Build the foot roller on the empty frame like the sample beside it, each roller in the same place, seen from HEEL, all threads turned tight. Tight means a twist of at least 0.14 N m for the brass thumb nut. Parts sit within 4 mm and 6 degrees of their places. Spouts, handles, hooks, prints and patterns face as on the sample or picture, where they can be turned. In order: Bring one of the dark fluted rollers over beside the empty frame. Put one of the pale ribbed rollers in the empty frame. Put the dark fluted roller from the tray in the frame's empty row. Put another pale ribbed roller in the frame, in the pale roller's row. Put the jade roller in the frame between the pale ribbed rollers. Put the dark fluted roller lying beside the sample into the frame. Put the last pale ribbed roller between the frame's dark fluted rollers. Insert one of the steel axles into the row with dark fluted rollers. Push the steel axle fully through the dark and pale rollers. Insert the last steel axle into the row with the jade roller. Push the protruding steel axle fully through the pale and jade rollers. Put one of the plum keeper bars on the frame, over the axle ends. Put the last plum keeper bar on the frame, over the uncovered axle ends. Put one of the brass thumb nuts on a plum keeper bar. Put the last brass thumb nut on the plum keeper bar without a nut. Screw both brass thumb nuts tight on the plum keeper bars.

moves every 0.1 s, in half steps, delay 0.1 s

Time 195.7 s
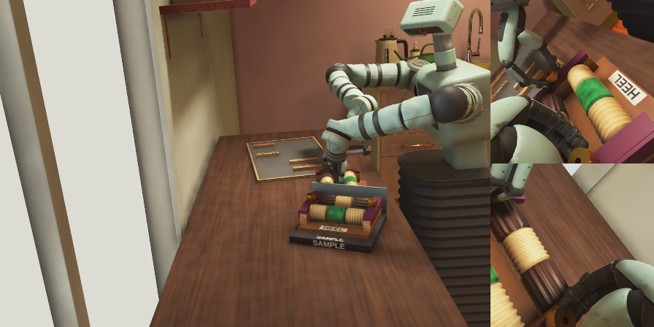C518 R562639649501600499400501496020t512523605i520555605m505554605e579577723 L556639608501600499487499401020t514480604i520448606m505447605e610572551

Rt501499500i500503500m500502500 L500496504500520500500t499501500i500498500m500498500
Rt501499500i500504500m500503500 Lt499502500i500498500m500497500
Rt502495499i500507500m500507500 Lt499505500i500492500m500493500
Rt502493499i500505500m500507500 Lt498507500i500491500m500492500
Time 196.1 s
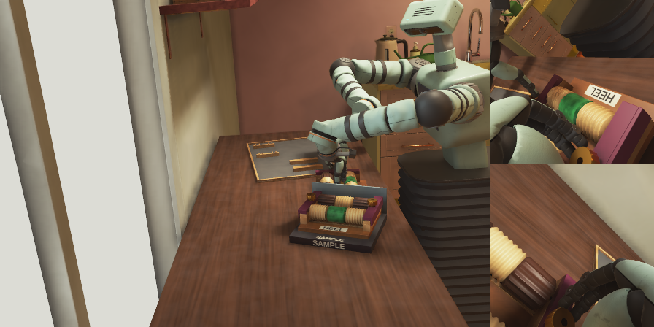C518 R562638649500600499403500524025t511520605i520558605m505556605e581573716 L556639608501600500460500408025t515482605i520445606m505444606e605574554

Rm500506500
Rt501498500 Lt498501500
R504496502500492500500 L504496502500492500500t499498500
R504498500503452499500 L502496501499452502500e528484485
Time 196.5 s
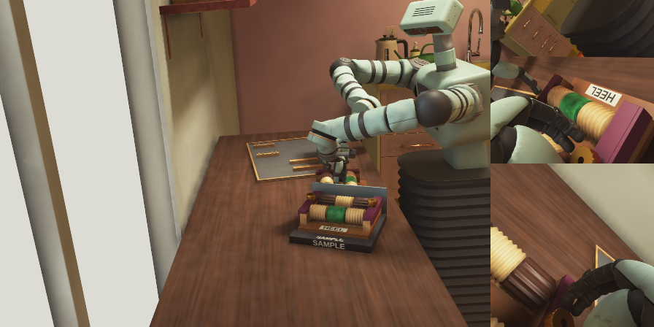C518 R561638649500600500403500523037t513514604i520563605m505563605e581573716 L556639608501600500460500408039t513488605i520437606m505437606e605574554

R503498499503410499500 L501496498499410502500
R504496500500390500500e486562599 L503496499500390500500
R504496502497388501500 L504496497500388500500
R502498501497400501500 L503496499499400502500
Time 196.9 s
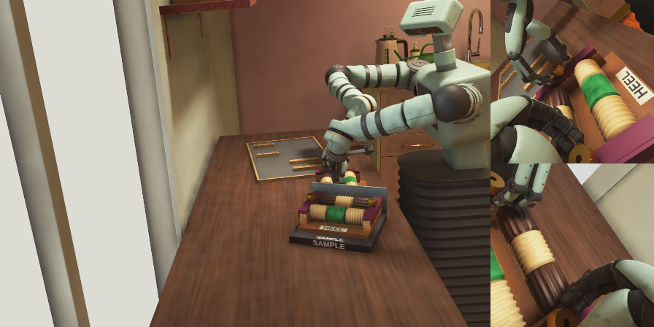C518 R562638649501600502406501467036t513515604i520563605m505564605e578582730 L556639608501600499517499401037t513486605i520436606m505436606e615570549

R499498502497412501500 L502496501501414503500
R499498502498418499500 L502496501502420501500
R502498501498418499500 L504498502500420500500
R502498501498420499500 L501496503500418500500
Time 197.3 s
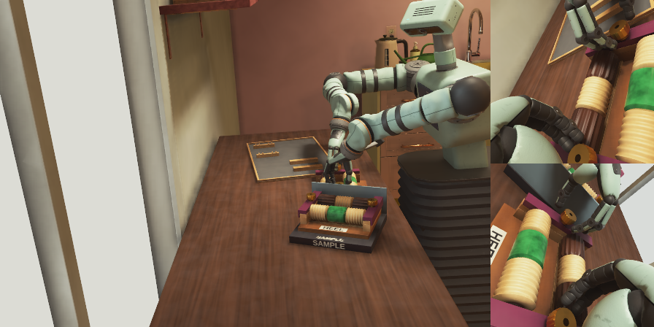C518 R562638649499600501450501413036t513515604i520563605m505564605e579590742 L556639607501600500576499436036t513486605i520436606m505436606e624567547

R501496503500414500500t500505500i500495500m500496500 L499494502499412502500t500494500i500506500m500506500
R501498503500400500500 L499496502499398502500
R502498501500390500500m500496500 L501496503499388502500t500494500i500507500m500506500e418498540
R502498501498386499500t500504500i500495500m500496500 L499496502499386502500t500495500i500507500m500506500
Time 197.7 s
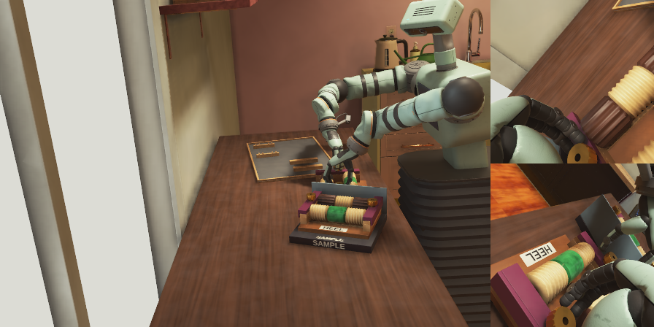C518 R562639649500600501516501401030t513518604i520560605m505561605e579596740 L556639607501600500600499499029t513482605i520440606m505440606e618567549

R504496502497408501500i500495500m500496500 L500496500499408502500t500495500i500507500m500506500
R506496501499454502500t499503500m500496500 L504496502497454501500t500499500i500507500m500506500
R505496503502510501500t499503500i499500500m500496500 L505496503498510499500t501496499i500503499m500502499
R503496504502566501500t500504500m500496500 L504498505498566499500t501490497i499505498m500503498
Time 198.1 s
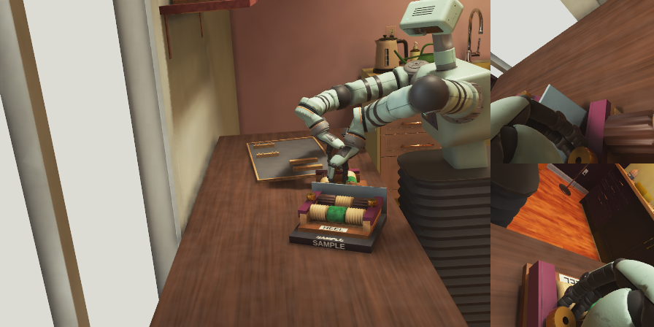C518 R561639648500600499572499430023t513521604i521556606m505557605e579598726 L556638607499600501581500559021t512480605i521446606m505445606e603566557

R503496504501600503500t500499500i499499500m501500500 L504498505500600500500t502485496i498507497m500506497
R503496506499612502500t501504499i499494499m500498499 L504496505500612500500t501483495i498509497m500508497
R503496506497608501500t502510497i499491498m500496498 L504496505500608500500
R503496504497594501500t502515496i499490497m499493497 L503496504500596500500t501485496
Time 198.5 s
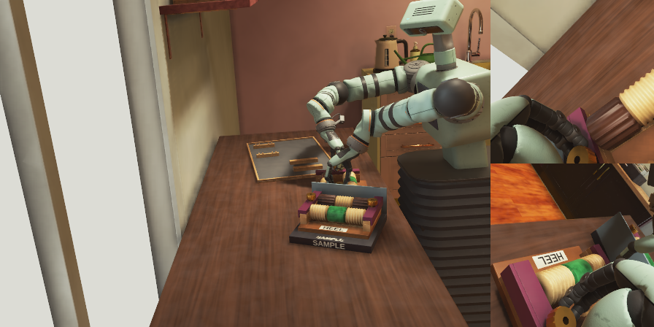C518 R562639649499600501514501401022t512521604i520557606m506556605e579596740 L556639608501600500600499497019t513478604i520447606m506445606e618568549

R503496504498584499500 L501496503502586501500m499508497
R503496504498582499500m500493498 L499496502502580501500
R503496504499582502500 L500496500500580500500
R503496504499582502500 L499496502500582500500
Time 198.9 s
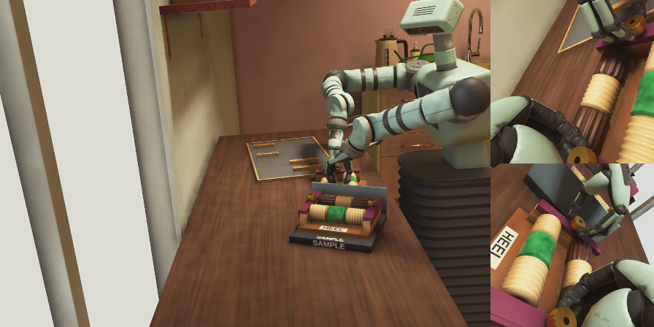C518 R562639649500600501449501414019t512523604i520555605m505555605e579587743 L556639608501600500576499435019t513478605i520447606m505446605e623567546

R501496503500592500500 L499496502502592501500
R502496501500606500500t502511497i499492498m499494498 L501496503502606501500t500487497i499507498m500506498
R502496501500612500500t500505499i499497499m500498499 L501494503500614500500t500495499i499503499m500502499
R502496501500610500500t499500500i500501500m500501500 L501494503501612498500t500501500i500499500m500499500e420524539
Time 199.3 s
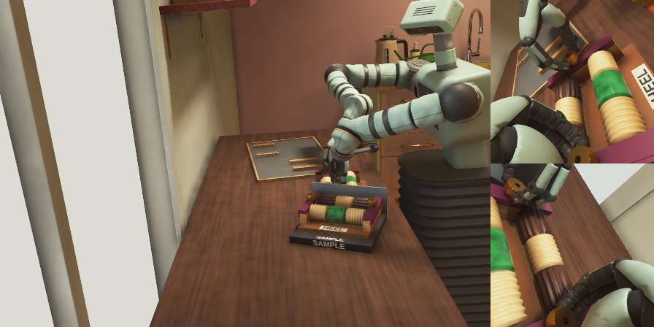C518 R562639649500600501405500469019t513523604i520555605m506555605e578579730 L556639608500600499515499401019t513478605i520447606m505446605e615571549

R504496502499576502500t500499500i500502500m500502500 L501496503501576498500t500501500i500499500
R503494504499530502500t501499500i500503500m500503500 L503494504500530500500t500502500i500499500m500498500
R503496504t501499500i500503500m500503500 Lt500502500i500498500m500498500
Rt501497500i500505500m500505500 L503496504t500504500i500495500m500495500
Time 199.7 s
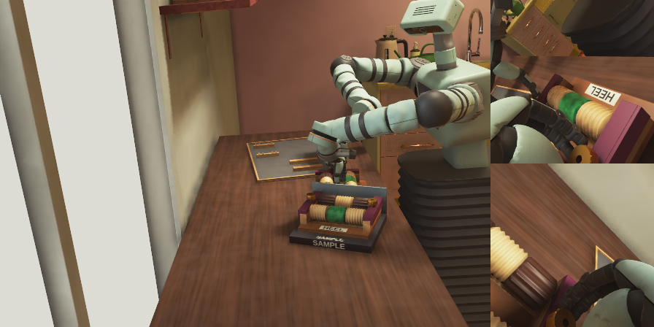C518 R561638649500600500403500523024t511520604i520557605m505556605e582570715 L556639608500600501460501408023t514480605i521445606m505444605e605574554

Rt501494500i500506500m500506500 Lt499508500i500491500m500493500
Rm500505500 Lt499506500
Rt500497500 Lt499502500
R504498500t500499500
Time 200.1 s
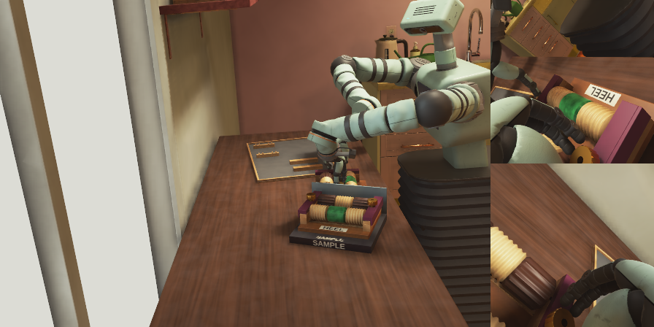C518 R561639649500600500403500523034t513516604i520563605m506562605e582570715 L556638608500600500460500408036t513486605i521437606m505438606e605574554

hold
hold
R502498501500452500500 L503498499500452500500
R502498501498404499500 L501498498498402499500
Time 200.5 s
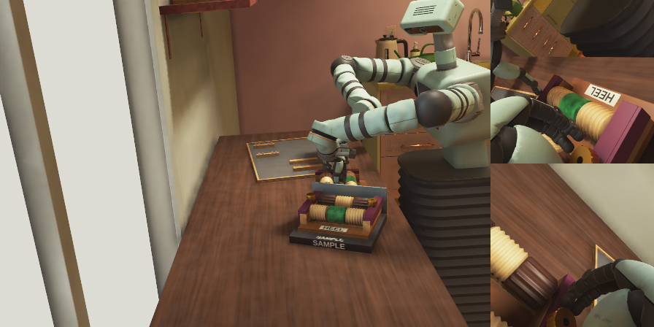C518 R562639649500600500403500523037t512515604i520564605m506564605e582571715 L556638608501600500460500408037t513486605i521436606m505437606e605574554

R503496504498388499500 L503496499497388501500
R502496505500388500500 L502496501499388502500
R501496503499398502500 L502496501502400501500
R499496502497412501500 L504496502502414501500
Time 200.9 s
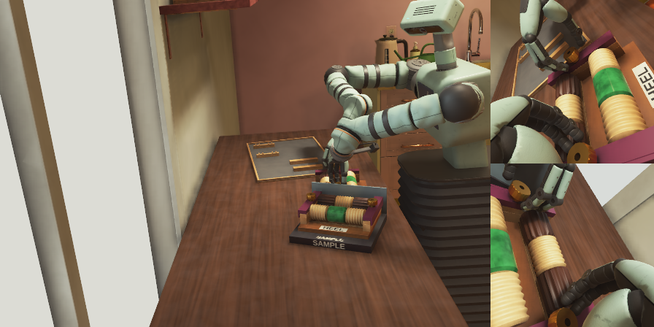C518 R562639649501600501415501448037t512515604i520564605m506564605e578583735 L556639608501600499537498407037t513486605i521436606m505437606e619570547

R499498502498418499500 L504498502500418500500
R499498502498418499500 L504496502500418500500
R502496501497418501500 L501496503499418502500
R501496503497414501500t500505500i500495500m500495500 L499496502501412503500t500493500i499507500m501506500e471498512
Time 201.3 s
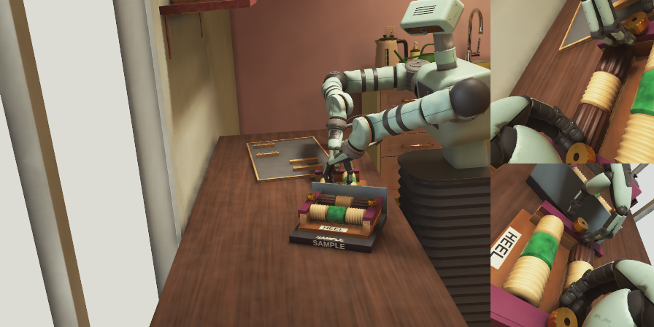C518 R561639649500600501464501407037t512515604i520564605m506564605e579589743 L556639608502600500586498449037t513486605i521436606m505437606e623568546

R501498503500400500500 L499496502501400503500
R502498501500390500500t500505500i500495500m500495500 L499494502499390502500t500493500i500507500
R502496501498386499500t500505500i500495500m500495500 L499496502497386501500t500494500i500508500m500506500
R504496500498408499500t500504500i500495500m500495500 L502496501497408501500t500495500i500507500m500506500
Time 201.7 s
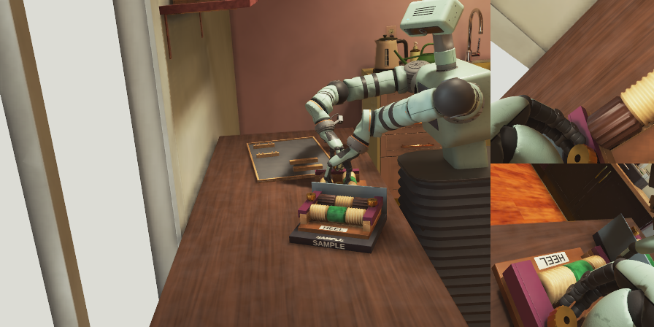C518 R561639649500600501537501407028t513519604i520559605m506559605e579597736 L556639608501600501598499521025t513480605i520442606m506442606e613568551

R504496500499454502500t500504500i500495500m500495500 L504494502497454501500t500500499i500508499m500506499
R504496502501510503500t500502500i499500500m500495500 L504496502498510499500t501495499i500503499m500501499
R504496505502566501500i499497499m500499499 L504498505498564499500t502489497i499505498m499503498
R503496506502602501500t501508498i499495498m500497498 L505496503500598500500t502483496i499507498m499505498
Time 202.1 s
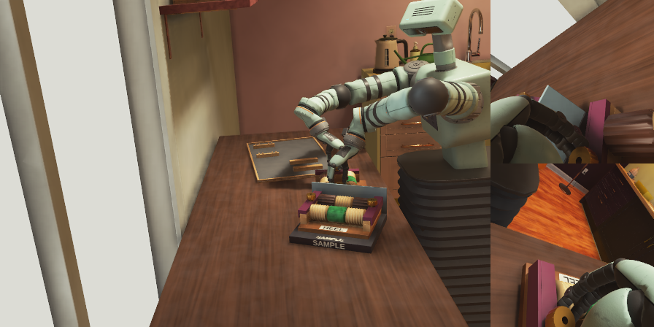C518 R561639649500600500567500426022t513521605i521556606m506555606e579598728 L555639608500600501585500553021t512480605i521447606m506446606e604568556

R502498505500612500500t502514496i499492498m499494497 L505496503500612500500t502482495i498509497m499507497
R503496504497608501500t502515496i499492498m499492497 L505496503500610500500
R504496502497596501500i499491498 L504496502500596500500t501485496i498511497m500508497
R504496502498584499500 L502496501502586501500
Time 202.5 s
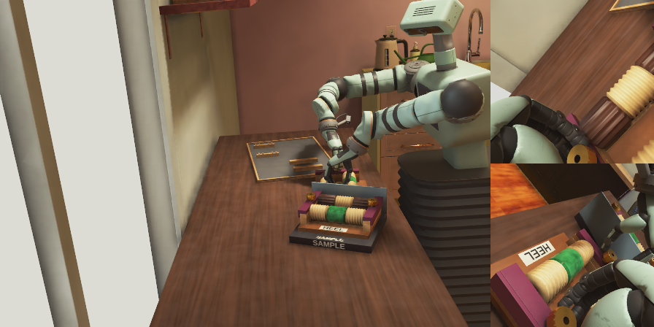C518 R561639649500600501494501400020t513523604i520555605m505555605e579592743 L556639608501600500597499478019t513477604i520446606m505445605e621568547

R504496502500580500500i499492498 L500496500503582499500
R504496502500580500500 L500496500502580501500
R504496502500582500500 L499496502502582501500
R504496502500594500500 L499496502500592500500
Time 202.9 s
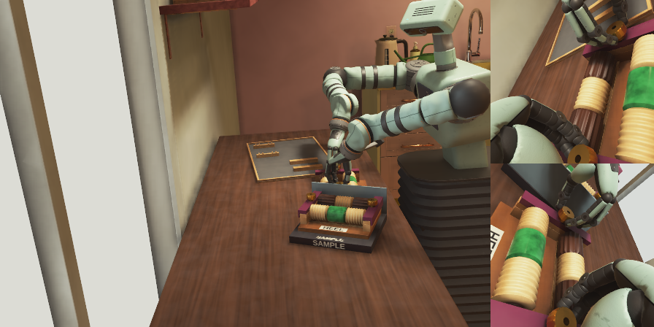C518 R561639649500600501436501423019t512523604i520555605m505554605e579583741 L556639608501600500565499424019t513478605i521446606m505446605e623568546

R504496502500606500500t501512496i499493498m500494498 L499494502500606500500t500487496i498509497m500506498
R502496501500612500500t501505499i499497499m500498499 L501494503503612499500t500494499i499504499m500502499
R502496501502612501500t500499500i500501500m500501500 L501496503503610499500t500501500i500499500m500499500e420524539
R504494502502576501500i500502500 L501494503500576500500t500501500
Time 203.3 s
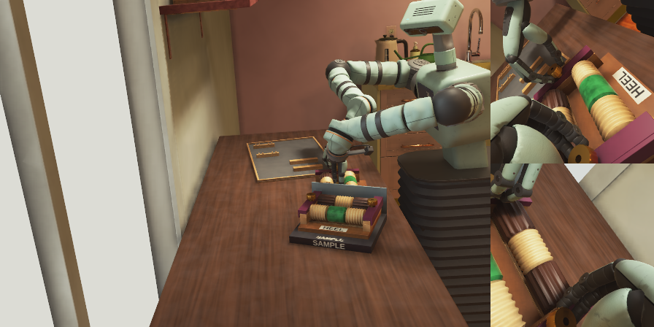C518 R561639649501600500401501490020t512522604i521555605m505554605e579574724 L556639608500600500493500400019t513478605i520446606m505446605e612574550

R504494502502530501500t501499500i500503500m500502500 L501494503500530500500t500502500i500498500m500498500
Rt501499500i500503500m500503500 Lt499502500i500499500m500498500
Rt501496500i500505500m500505500 Lt500504500i500496500m500496500
Rt501493500i500507500m500507500 Lt499507500i499491499m500493500
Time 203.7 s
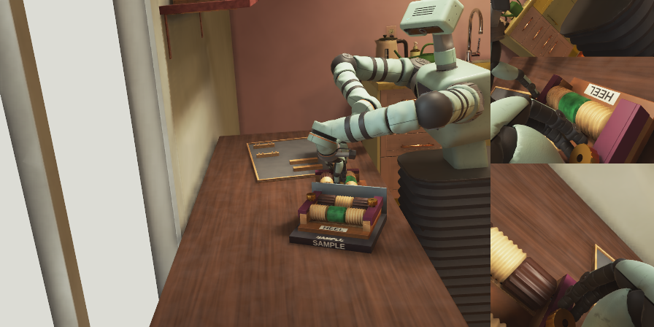C518 R561639649500600500403500524024t512520605i520557605m505556605e582569714 L556639608500600501460501408024t513480605i521443606m505444605e605575554

Rt500495500i500505500 Lt500506500i499493499
Lt500503500
Lm500498500
R504498502500470500500 L504496502498470499500
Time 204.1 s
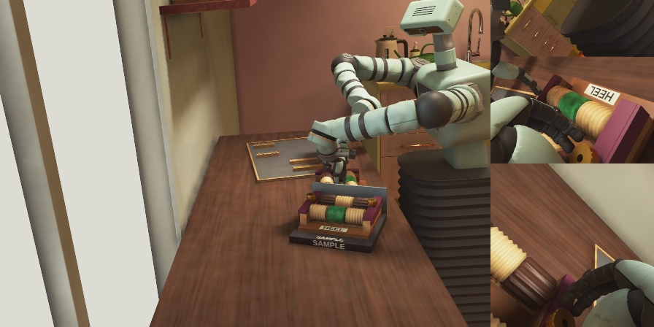C518 R561639649500600501403500524036t513515605i520563605m505563605e582569714 L556639608500600500460500408037t513486605i520436606m505437605e605575554

R504498502498422499500 L504498500498422499500
R504498502498394499500e478558602 L504498500499396502500
R501498503497388501500 L502496501499388502500
R501498503497394501500 L502494501500394500500
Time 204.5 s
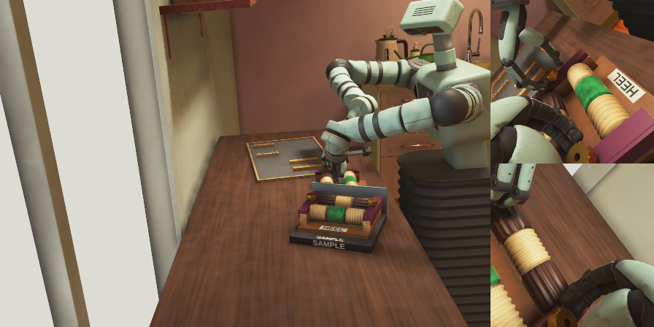C518 R562639649501600501403501475036t513514605i520563605m505563605e579576728 L556639608501600499508499400037t513486605i520436606m505436605e614572549

R501498503497406501500 L502494501502408501500
R500498500498416499500 L504496502501418503500
R500496500500418500500 L504498502500418500500
R502496501498416499500 L502496501500416500500
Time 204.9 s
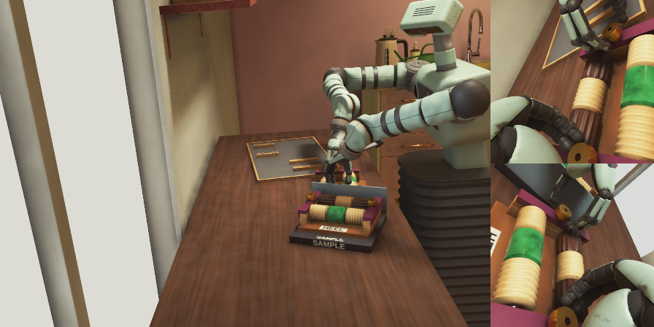C518 R562639649500600501445501416036t513514605i520563605m505563605e579585742 L556639608501600500573499431037t513486605i520436606m505436605e624568546

R501498503498412499500t500505500i500497500m500497500 L501496503499414502500t500495500i500504500m500504500
R501498503500402500500t500506500i500495500m500495500 L499496502499402502500t500494500i500505500m500505500e451500519
R501498503500392500500t500506500 L499496502499390502500t500494500i500506500m500505500
R502496501498386499500t500505500i500495500m500495500 L499496502499386502500t500494500i500506500m500505500
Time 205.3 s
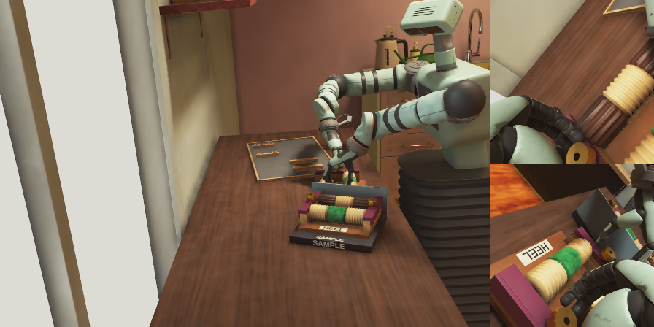C518 R561639649500600501511501401031t513518605i520561605m505561605e579593741 L556639608502600500600499493031t513483605i520439606m505439605e619568548

R504496500497396501500t500505500i500495500m500495500 L501496503499396502500t499494500i500506500m500505500
R504496500497440501500t500505500i500495500 L502494501497440501500t499497500i500506500m500505500
R504496500502494501500t500500499i499500500m500495500 L502494501497494501500t500500499i500506500m500506500
R505496503504550502500t500501500i499498500m501500500 L503496504498550499500i500501500m500506500
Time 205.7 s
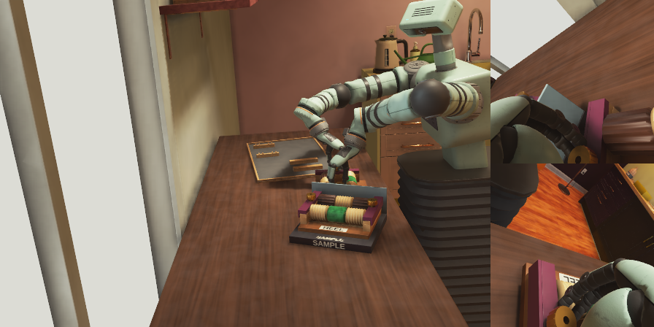C518 R561639649501600499571499430022t513522605i521557606m505556605e579597726 L556639608500600501582500558022t511480605i520445606m505445606e604568557

R504496505502592501500t500507498i499496499m500498499 L503498504499592497500t501493498i500503499m500502499
R504496505499610502500t501514497i499493498m500496498 L505498503500608500500t501486497i499505498m500503498
R503496504499612502500t502517495i499492498m500493497 L505496503502612501500t501481496i499508498m500505497
R503496504497600501500 L504496502500602500500i498509497m500508496
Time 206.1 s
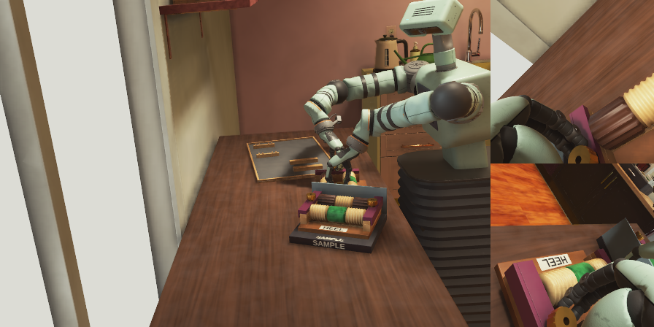C518 R561639649500600501521501402020t512522604i520556605m505555605e579594740 L556639608501600500600499504020t512479604i520446606m505446606e616569549

R504496502497588501500i499492498 L502496501502590501500
R504496502498584499500t503515496 L501496503503584499500i498510496
R504496502498584499500 L499496502502582501500i499510497
R504496502500582500500 L499496502502582501500
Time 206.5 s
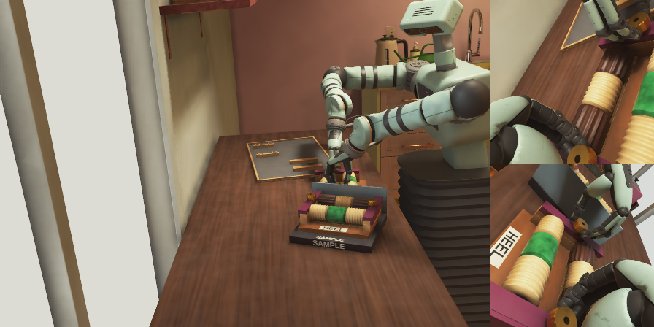C518 R561639650500600501452501412019t512524604i520556605m506555605e579583743 L556639608501600500578499437019t512477605i520446606m506446605e624568546

R504496502500590500500 L501496503500590500500
R504496500500604500500t503514496 L501496503500604500500i498509497
R503496499500612500500t501507498i499496499m500497499e512444396 L501496503502612501500t500492498i499504499m500504499
R502496501502614501500t499500500i500501500m500501500 L501496503503614499500t500501500i500499500m500499500
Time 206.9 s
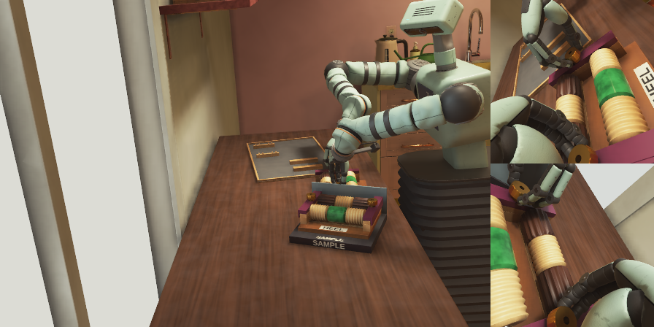C518 R562639650501600500406501465019t512523604i520556605m506555605e579575731 L556639608501600499519499402019t513477605i521446606m506446605e616572548

R502494501502584501500t500499500 L501494503500584500500i500499500
R504494502502536501500t501499500i500502500m500502500 L501496503500536500500t500502500i500498500m500498500
R504496505t502499500i500503500m500502500 L503496504t500502500i500499500m500498500
R504496505500502500500t501498500i500504500m500503500 Lt500503500i500497500m500496500
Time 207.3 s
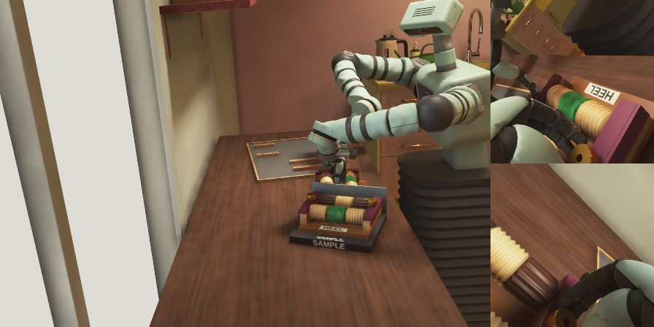C518 R561639649500600500403500522023t511521605i520557606m506557605e583566714 L556639608500600500461500408023t513479605i521444606m506444605e605577553

Rt501494500i500507500m500506500 Lt500508500i500492500m500493500
R502498501m500506500
Ri500503500 L502496501500502500500t500504500i499495500
Lt500500499
